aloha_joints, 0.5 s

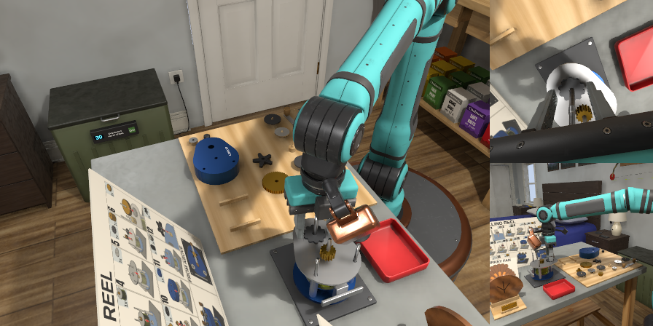R joints -37 -4 104 0 79 -41, 506 333 958, 1 0 -100, -98 20 0, 47. Camera 750 708 1510, -22 -71 -66, -94 33 -4
[-0.644, -0.069, 1.818, -0.002, 1.384, -0.723, 0.42]

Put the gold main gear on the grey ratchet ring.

[-0.545, -0.146, 1.748, -0.001, 1.532, -0.868, 0.74]
